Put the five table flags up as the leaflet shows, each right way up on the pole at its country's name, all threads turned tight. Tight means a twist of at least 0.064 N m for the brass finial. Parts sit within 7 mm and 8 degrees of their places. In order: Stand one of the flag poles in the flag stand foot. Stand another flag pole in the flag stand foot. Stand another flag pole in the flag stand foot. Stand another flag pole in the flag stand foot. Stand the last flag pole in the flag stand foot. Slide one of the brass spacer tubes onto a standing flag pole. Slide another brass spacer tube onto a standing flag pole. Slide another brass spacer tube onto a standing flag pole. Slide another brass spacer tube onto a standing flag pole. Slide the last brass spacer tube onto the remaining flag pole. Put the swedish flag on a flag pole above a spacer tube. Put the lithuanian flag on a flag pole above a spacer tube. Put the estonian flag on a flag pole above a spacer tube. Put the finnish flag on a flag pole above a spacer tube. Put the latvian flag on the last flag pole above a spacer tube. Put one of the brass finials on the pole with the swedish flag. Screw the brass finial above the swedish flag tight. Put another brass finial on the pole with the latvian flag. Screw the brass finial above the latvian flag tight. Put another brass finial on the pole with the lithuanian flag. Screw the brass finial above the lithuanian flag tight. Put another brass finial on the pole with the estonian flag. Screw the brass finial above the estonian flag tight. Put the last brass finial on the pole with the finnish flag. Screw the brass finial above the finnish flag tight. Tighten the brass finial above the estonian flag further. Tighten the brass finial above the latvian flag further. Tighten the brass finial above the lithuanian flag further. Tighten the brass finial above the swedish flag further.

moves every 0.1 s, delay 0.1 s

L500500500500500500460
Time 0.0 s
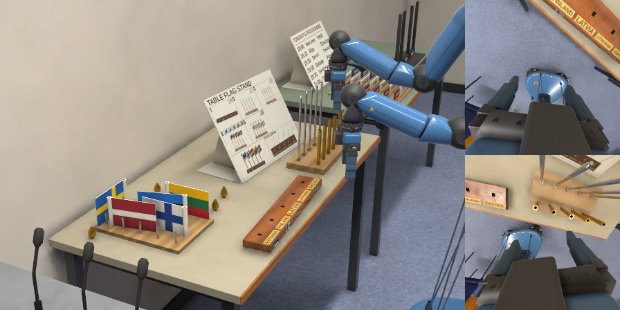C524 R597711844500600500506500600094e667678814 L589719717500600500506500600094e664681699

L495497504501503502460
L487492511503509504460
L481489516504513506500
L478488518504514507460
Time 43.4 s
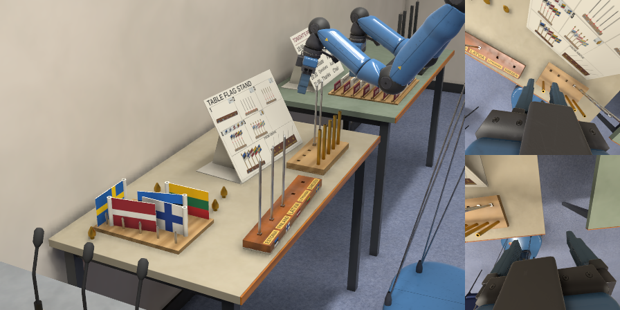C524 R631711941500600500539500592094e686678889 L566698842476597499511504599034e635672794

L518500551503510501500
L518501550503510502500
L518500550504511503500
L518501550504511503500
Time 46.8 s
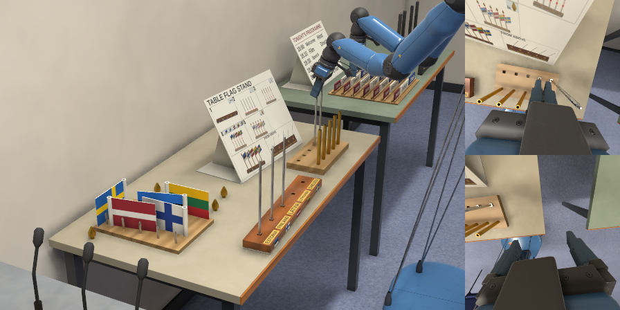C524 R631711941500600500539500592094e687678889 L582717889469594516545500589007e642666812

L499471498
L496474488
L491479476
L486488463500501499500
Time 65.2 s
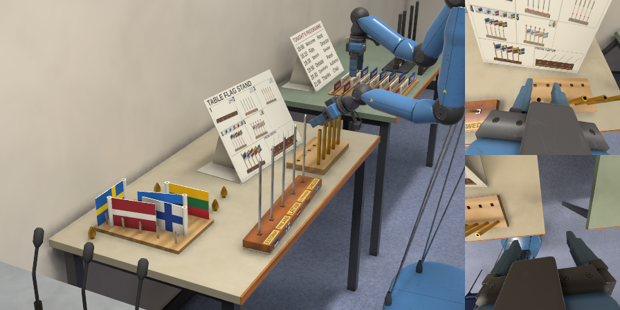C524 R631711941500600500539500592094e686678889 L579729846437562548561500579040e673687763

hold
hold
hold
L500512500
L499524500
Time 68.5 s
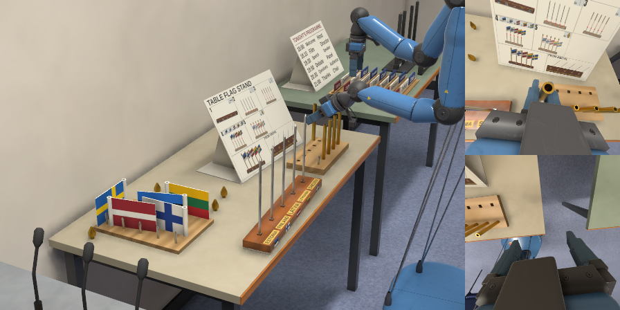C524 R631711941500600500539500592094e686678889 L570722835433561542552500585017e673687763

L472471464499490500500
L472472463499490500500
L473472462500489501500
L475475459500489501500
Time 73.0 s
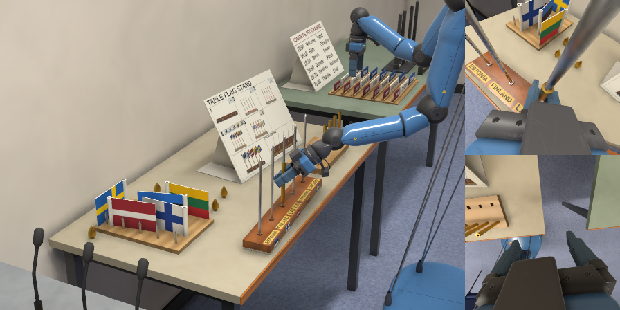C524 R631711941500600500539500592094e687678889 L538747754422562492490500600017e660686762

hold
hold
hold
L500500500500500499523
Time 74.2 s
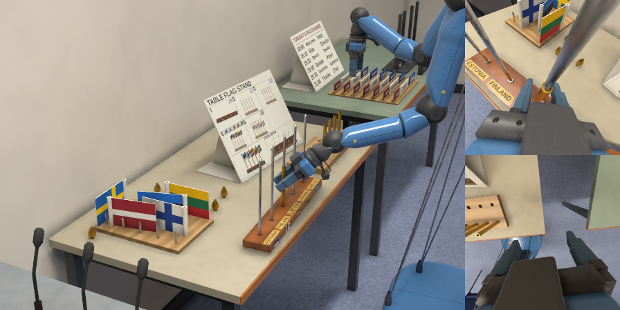C524 R631711941500600500539500592094e687678889 L539749754422562492490500600040e660686762

L528489502
L529489503
L528490505500500497500
L526493507499501493500
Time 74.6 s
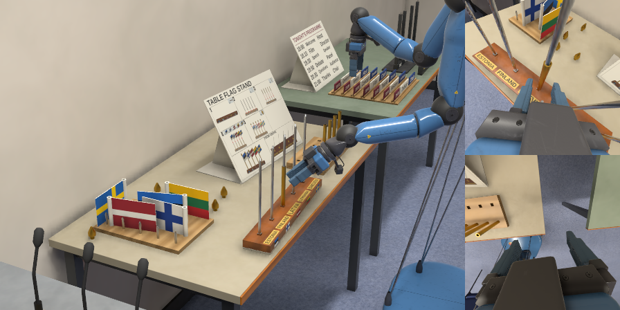C524 R631711941500600500539500592094e686678889 L551744756423563492490500600040e672687762

L521497513499503489500
L517501520499506485500
L517501528499509484500
L519500535500511486500
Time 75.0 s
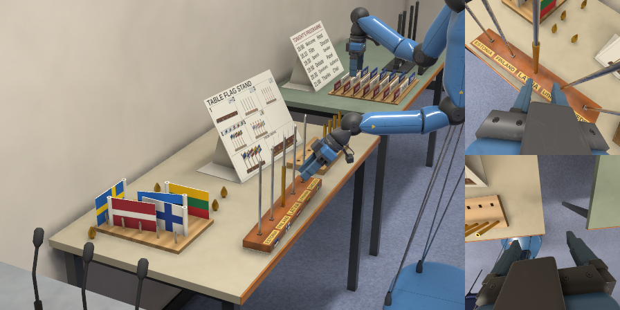C524 R631711941500600500539500592094e687678889 L560743763435576496497503600040e678687762

L521498543502513489500
L522496550504515492500
L521494553505516496500
L520492554506516499500
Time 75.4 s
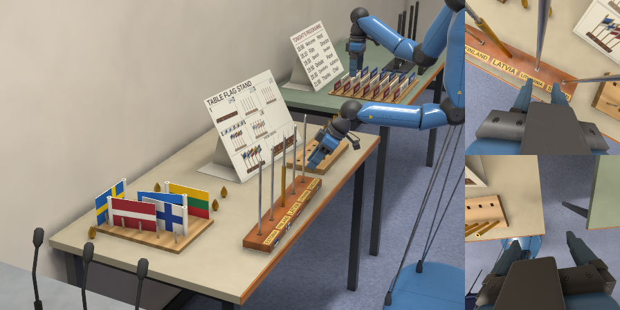C524 R631711941500600500539500592094e686678889 L569742782447584510518499598040e678687762

L519491554508516501500
L517490555509516502500
L513489556508516504500
L511488557508516506500
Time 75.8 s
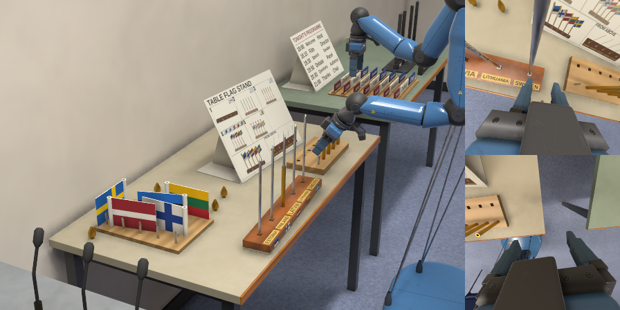C524 R631711941500600500539500592094e686678889 L577738806451581531540490591040e681687760

L510487557508516507500
L510487556508516507500
L510487556508516508500
L509487556507515508500
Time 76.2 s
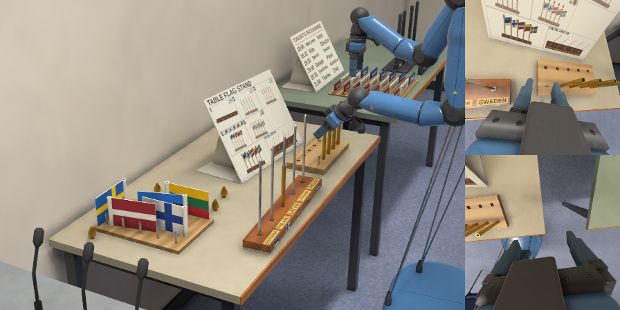C524 R631711941500600500539500592094e686678889 L582732831453572551562486577040e678687760

L509490554505515509500
L508493551502515510500
L507498542499514511500
L505501531498511510500
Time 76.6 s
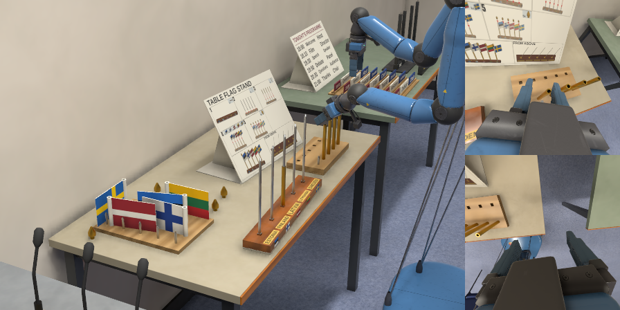C524 R631711941500600500539500592094e686678889 L586729854457563564579493561040e673687763

L503501517499506506500
L501500505
hold
L499500499500500500500
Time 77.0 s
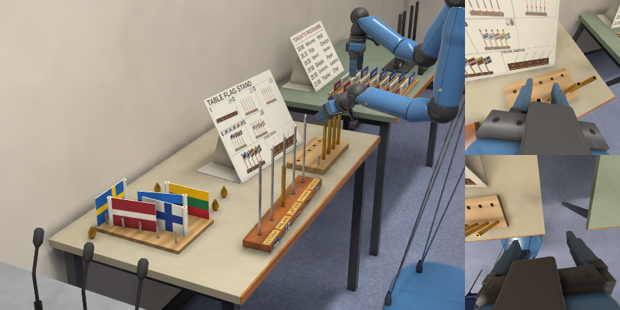C524 R631711941500600500539500592094e686678889 L587730860457561566584500554040e670687766

L499502500
L500512500
L500523500
L500529499
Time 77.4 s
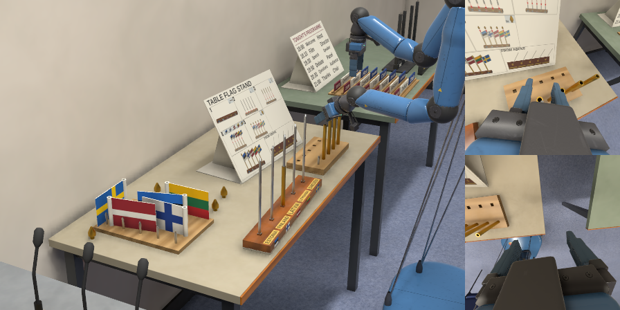C524 R631711941500600500539500592094e687678889 L586733860457561566584500554040e670687766

L500531499
L500531499
L500528499
L500521499
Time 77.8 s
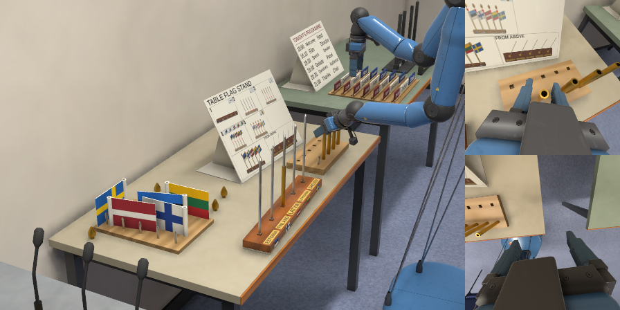C524 R631711941500600500539500592094e687678889 L586745860457561566584500554040e668687768

L501515500
L501508500
hold
hold
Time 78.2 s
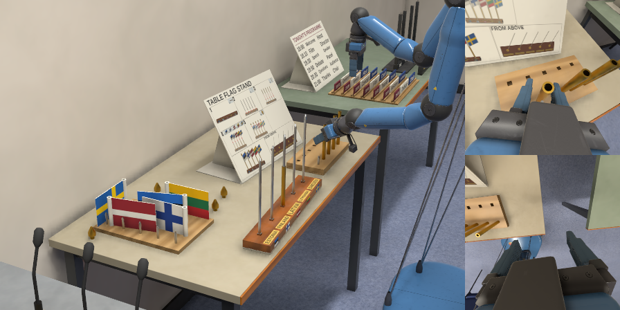C524 R631711941500600500539500592094e687678889 L586752859457561566584500554040e666687770

L500500499500500500460
hold
L500500500
hold
hold
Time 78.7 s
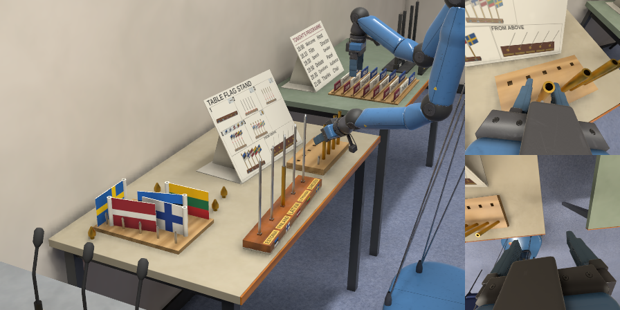C524 R631711941500600500539500592094e687678889 L586753859457561566584500554036e666687770

L500499500
hold
hold
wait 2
L500489500
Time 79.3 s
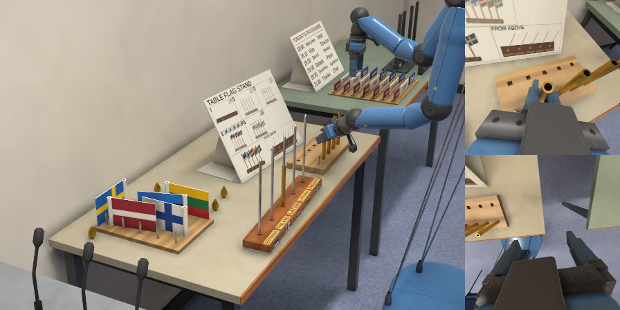C524 R631711941500600500539500592094e686678889 L586752859457561566584500554017e666687770

L500477500
L500473500
L500472499
L499467498
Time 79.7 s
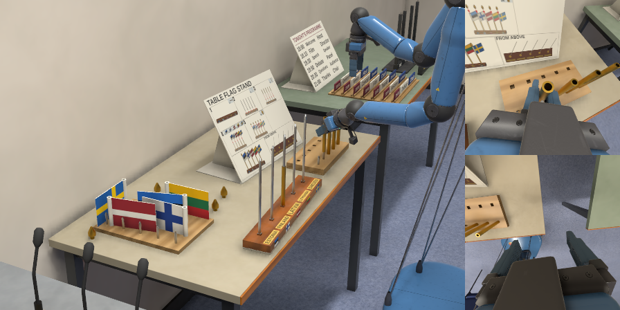C524 R631711941500600500539500592094e686678889 L586743859457562566584500554017e668687768

L497463494500498499500
L490461483500494500500
L484461473500491500500
L481463467500489500500
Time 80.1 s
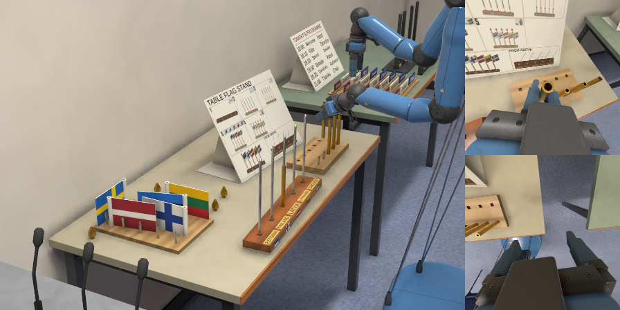C524 R631711941500600500539500592094e686678889 L583727854453562563581500559017e671687765

L480464464500488500500
L480465463500487500500
L480466462500486500500
L480466462500485500500
